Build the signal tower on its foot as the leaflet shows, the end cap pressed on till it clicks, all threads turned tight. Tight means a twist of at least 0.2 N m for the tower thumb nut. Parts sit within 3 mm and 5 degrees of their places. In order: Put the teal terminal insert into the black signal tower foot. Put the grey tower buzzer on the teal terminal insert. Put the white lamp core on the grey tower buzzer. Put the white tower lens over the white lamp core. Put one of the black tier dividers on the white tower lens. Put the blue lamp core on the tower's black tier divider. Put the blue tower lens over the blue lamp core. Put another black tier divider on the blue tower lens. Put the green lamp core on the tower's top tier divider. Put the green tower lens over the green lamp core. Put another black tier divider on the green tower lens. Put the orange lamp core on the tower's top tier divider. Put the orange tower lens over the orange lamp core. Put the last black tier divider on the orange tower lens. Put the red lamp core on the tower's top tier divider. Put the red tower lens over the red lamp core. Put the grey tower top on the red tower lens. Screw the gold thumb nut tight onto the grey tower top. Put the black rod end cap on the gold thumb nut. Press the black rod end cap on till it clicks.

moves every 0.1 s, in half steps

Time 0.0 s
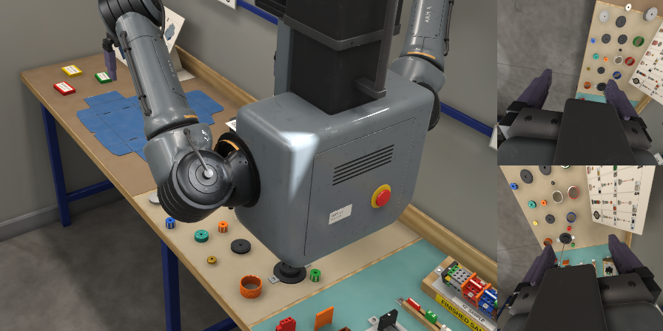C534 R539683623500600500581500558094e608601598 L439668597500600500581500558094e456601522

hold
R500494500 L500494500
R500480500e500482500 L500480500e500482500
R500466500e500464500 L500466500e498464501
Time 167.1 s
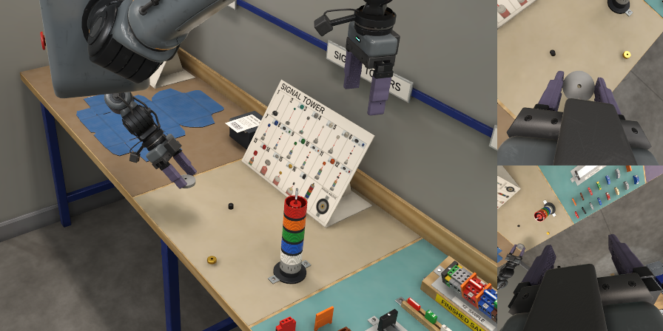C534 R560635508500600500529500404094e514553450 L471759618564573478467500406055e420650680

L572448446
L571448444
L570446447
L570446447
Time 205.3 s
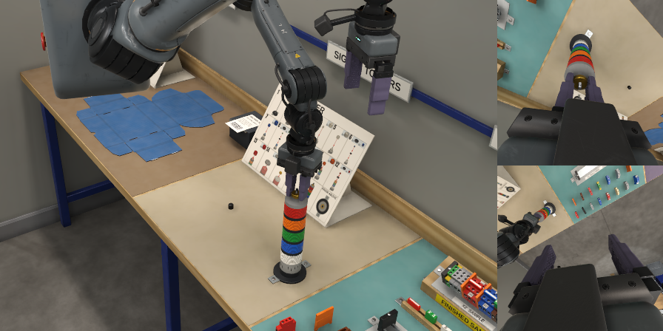C534 R560635508500600500529500404094e514553450 L540730563501600500420501560024e508617614

L499500498501610502500e499492494
L499500498501610502500e498498496
L497500499501608502500e498502501
L498500501501610502500e500502500
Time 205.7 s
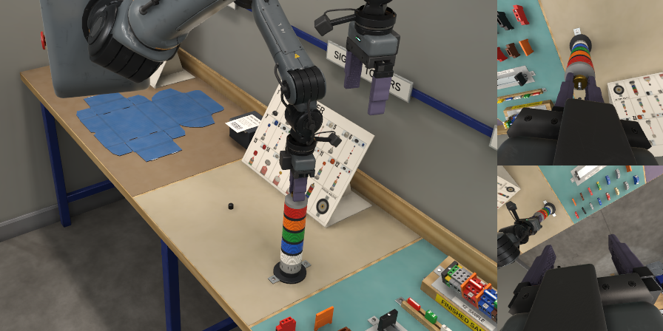C534 R560635508500600500529500404094e514553450 L540730563500600500490500600024e508616614

L498500501501610502500e499494498
L498500501501610502500e500498496
L498500501501610502500e499502498
L498500501500608500500e499498503
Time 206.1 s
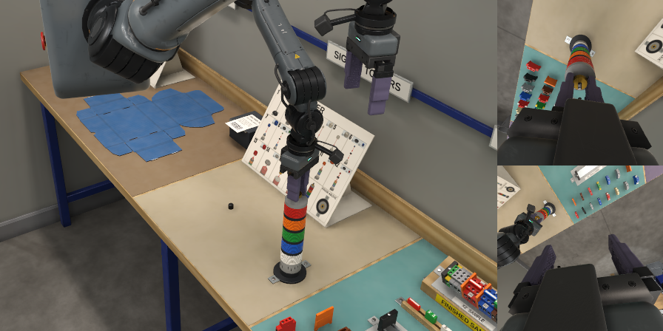C534 R560635508500600500529500404094e514553450 L540730563500600500568500574024e508616613

L498500501500608500500e500496500
L499500503501608502500e498498501
L499500503501594502500e500504500
L499500503501570502510
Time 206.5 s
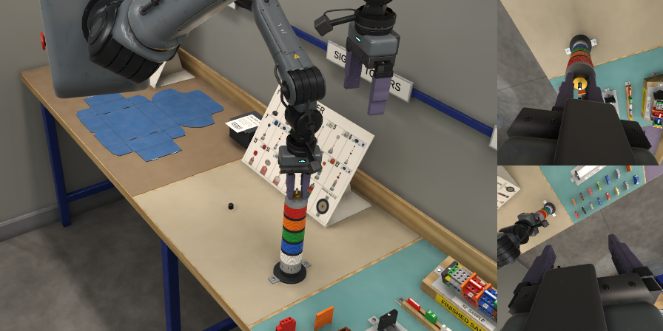C534 R560635508500600500529500404094e514553450 L540730563500600500600500504024e508616613

L499500503501524502500
L499500503500478500500
L499500503500434500500
L500500500501404502500
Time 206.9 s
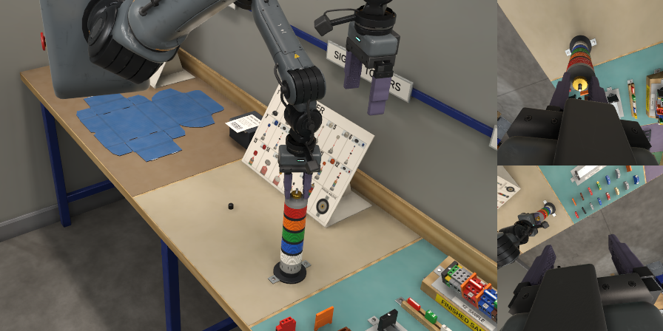C534 R560635508500600500529500404094e514553450 L539730563500600500599500515034e508618615

L502500499501392502500
L500500500500392500500
L500500500500392500500
L500500500502390499500
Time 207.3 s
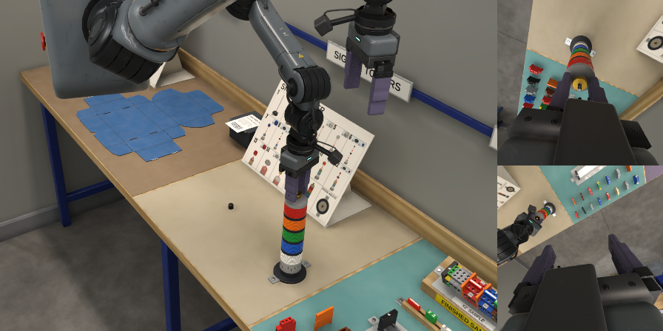C534 R560635508500600500529500404094e514553450 L540730563499600500556501583034e506626618

L499500498502390499500
L499502498500392500500
L501502502500392500500
L500500500502390499500
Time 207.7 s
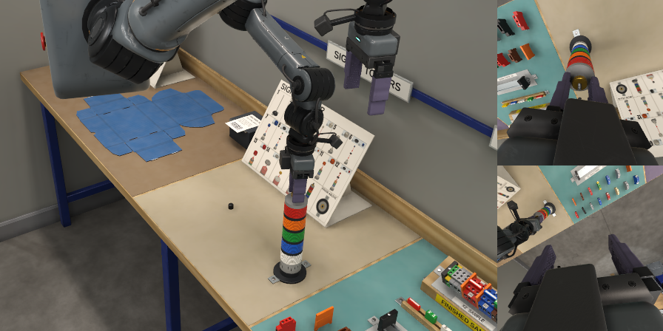C534 R560635508500600500529500404094e514553450 L540730563500600499486500599034e503633620

L500500500502390499500e494514501
L500500500500392500500e500498500
L503500501500392500500e500498500
L500500500502390499500e500500500
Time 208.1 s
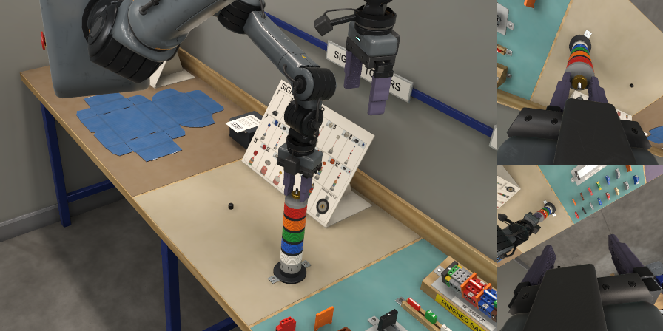C534 R560635508500600500529500404094e514553450 L540730563500600500412500547034e502635620

L497500499502390499500e502496499
L500500500500392500500e500500500
L502500499500392500500e500500500
L500500500500390500500e500502500
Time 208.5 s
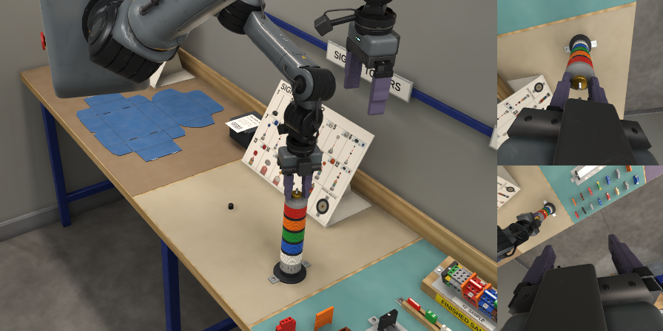C534 R560635508500600500529500404094e514553450 L540730563500600500406500466034e503635620

L500498500500390500500e500500500
L500500500500394500500e502496499
L500500500500408500500
L500500500500430500479e500500500
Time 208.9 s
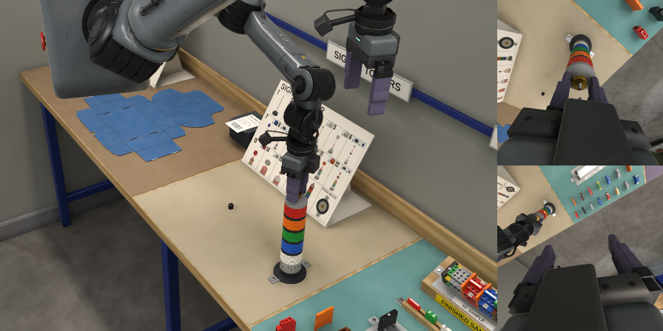C534 R560635508500600500529500404094e514553450 L540730563500600500457500409034e502635620

L500500500500474500500
L500500500500522500500
L498500501500566500500
L500500500500594500500
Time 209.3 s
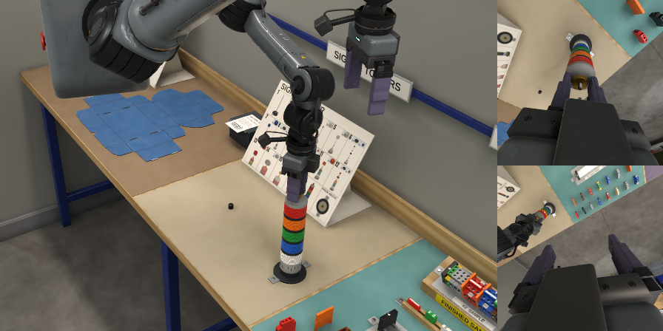C534 R560635508500600500529500404094e514553450 L540730563500600500448500415025e503633620

L502500499500606500500e513466490
L502500499500606500500
L501500497500590500500
L499500498500568500500
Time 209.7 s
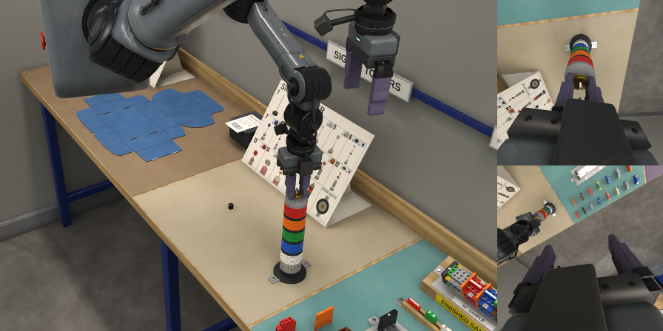C534 R560635508500600500529500404094e514553450 L540730563500600500403500474024e505626618

L499500498500538500500
hold
hold
L499500498500516500500
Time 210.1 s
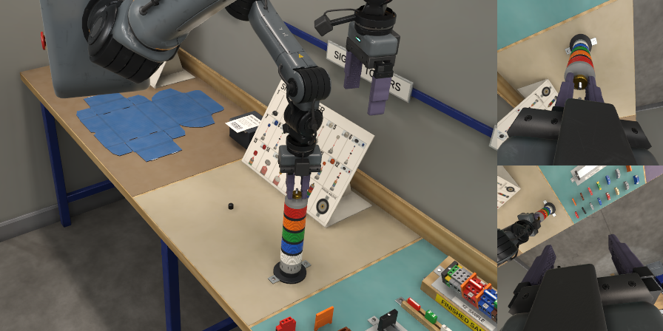C534 R560635508500600500529500404094e514553450 L540730563500600500400500491024e506625618

L499500498500536500500
L499500498500562500500e507474490
L499500498500580500500
L499500498500492500500
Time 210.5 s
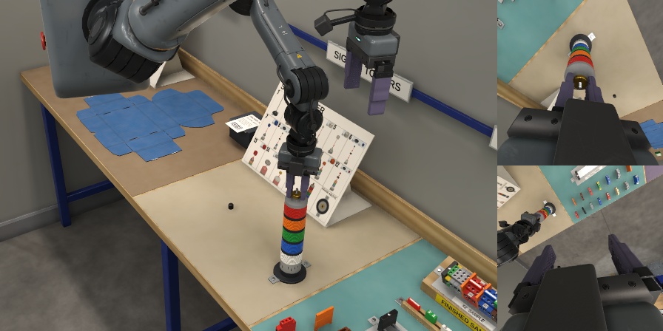C534 R560635508500600500529500404094e514553450 L540730563500600500406500534024e507621616

hold
hold
hold
hold
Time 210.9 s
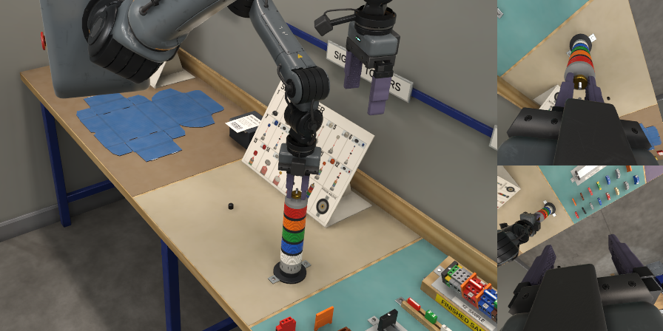C534 R560635508500600500529500404094e514553450 L540730563500600500401500515024e507623617

L499500498498514501500
L498500496498530501500
L498500496498548501500
L498500496498560501500
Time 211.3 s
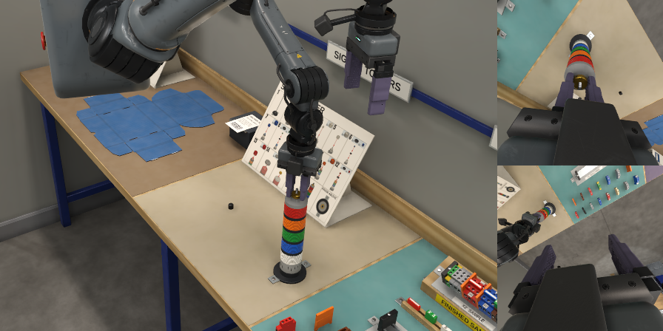C534 R560635508500600500529500404094e514553450 L540730563500600500407500537024e507621616

L498500496500566500500
L498500496500564500510e506474484
L498500496500540500500
hold
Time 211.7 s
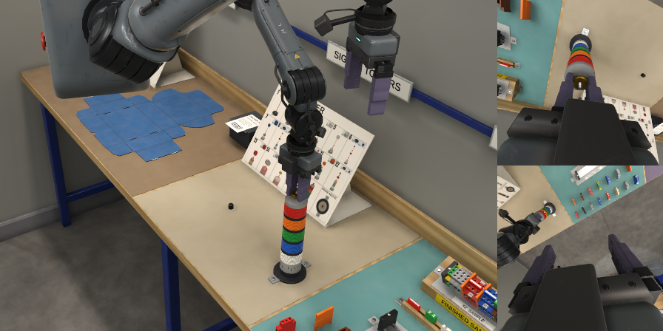C534 R560635508500600500529500404094e514553450 L540731563500600500431500572032e508617614

hold
L501498502500496500500
L501498502500484500500
L500500500500466500500
